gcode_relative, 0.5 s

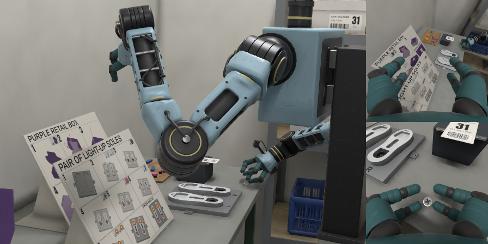R 326 -416 24, 65 47 -60, 58 -81 -1, 20, tips 19 -18 109, 19 18 109, -19 18 109, -19 -18 109. L 411 198 454, 44 -69 -57, -85 -53 0, 85, tips 19 51 131, 19 -51 131, -19 -51 131, -19 51 131. Base. Camera -297 1341 592, 44 -88 -19, -89 -45 3

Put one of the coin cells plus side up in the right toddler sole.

T1 G91 G1 X0.3 Y2.8 Z-5.2 A-10.5 B14.2 C5.6 S20.0
T2 G91 G1 X0.0 Y0.0 Z0.0 A0.0 B0.0 C0.0 S85.7
